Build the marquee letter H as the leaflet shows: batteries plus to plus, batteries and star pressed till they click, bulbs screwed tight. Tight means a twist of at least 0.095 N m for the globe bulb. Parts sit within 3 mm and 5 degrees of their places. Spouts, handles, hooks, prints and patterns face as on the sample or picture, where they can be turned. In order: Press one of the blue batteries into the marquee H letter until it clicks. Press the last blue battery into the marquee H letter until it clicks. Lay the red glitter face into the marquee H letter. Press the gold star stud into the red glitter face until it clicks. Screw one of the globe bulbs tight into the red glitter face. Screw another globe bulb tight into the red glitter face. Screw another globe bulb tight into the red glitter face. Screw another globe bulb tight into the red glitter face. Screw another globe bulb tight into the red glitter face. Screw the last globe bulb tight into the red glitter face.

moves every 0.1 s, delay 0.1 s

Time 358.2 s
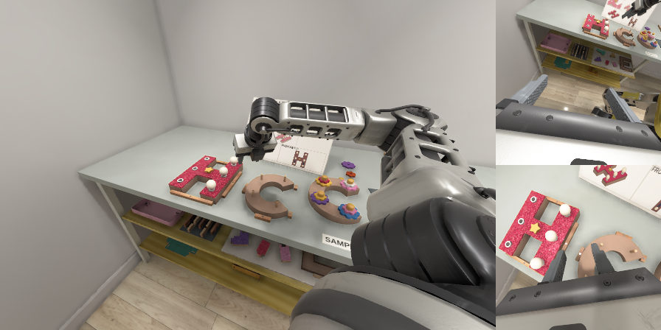C532 R499570370484582555596500529048e577531330 L387548228523556580596500472110e405574151 E456531

B545501514
B553501517
B559501520
B564501521
B567501522
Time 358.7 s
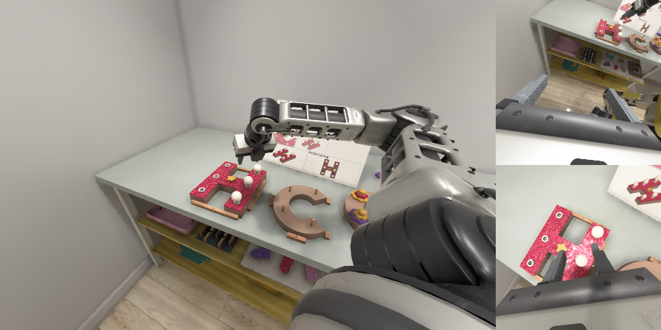C532 R499570369484582555596500529048e579531329 L387548228523556580596500472110e406573150 E456532

B568502522
B567502522
B563501521
B558501519
B551501517
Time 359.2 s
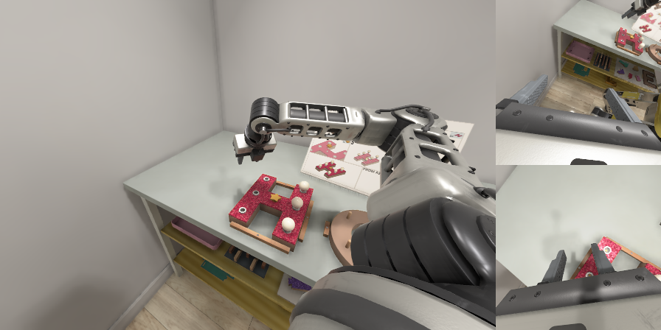C532 R499571369484582555596500529048e577531331 L387548228523556580596500472110e405573152 E456532

B543501514
L501500500 B534500511
R501499500 B523500507
B511500504
B503500499
